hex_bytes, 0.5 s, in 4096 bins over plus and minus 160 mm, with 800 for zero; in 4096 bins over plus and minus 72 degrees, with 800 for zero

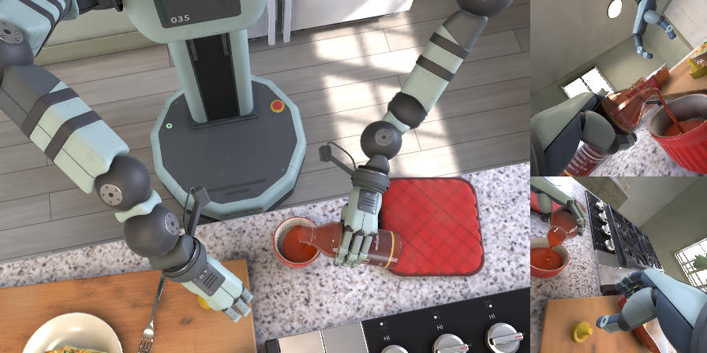R -75 858 112, 0 100 1, 78 1 -63, 52, tips 12 7 105, 17 71 105, 3 72 105, -11 72 103. L 112 936 187, -32 74 -60, 5 64 77, 37, tips 14 -17 103, 17 -70 104, 3 -64 105, -10 -66 102. Camera 1923, -2 95 33, 100 2 0

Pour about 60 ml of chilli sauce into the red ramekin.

8008008008008008005758008008008008008008008008008008008007F87FC7FF7FD7CF82AB72800800800800800800800800800800800800
